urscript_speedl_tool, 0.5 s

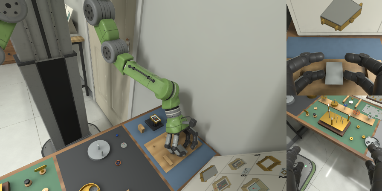R -560 388 187, 62 74 -27, -35 -5 -94, 126, tips 18 -74 147, 18 74 147, -18 74 147, -18 -74 147. L 226 504 317, 39 74 -54, -81 0 -59, 34, tips 18 25 131, 18 -25 131, -18 -25 131, -18 25 130. Base. Camera 527, 7 61 79, 99 -12 0

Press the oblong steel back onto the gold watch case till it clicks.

speedl(in_tool([0.000, 0.000, 0.000, 0.00, 0.00, 0.00]), a=5) # right
rq_move(0) # right
set_thumb([0.000, 0.000, 0.000]) # right
set_index([0.000, 0.000, 0.000]) # right
set_middle([0.000, 0.000, 0.000]) # right
set_ring([0.000, 0.000, 0.000]) # right
speedl(in_tool([0.000, 0.000, 0.000, 0.00, 0.00, 0.00]), a=5) # left
rq_move(211) # left
set_thumb([0.000, -0.011, -0.002]) # left
set_index([0.000, 0.014, -0.004]) # left
set_middle([0.000, 0.015, -0.003]) # left
set_ring([0.000, -0.016, -0.003]) # left
set_base([0.000, 0.000, 0.000])
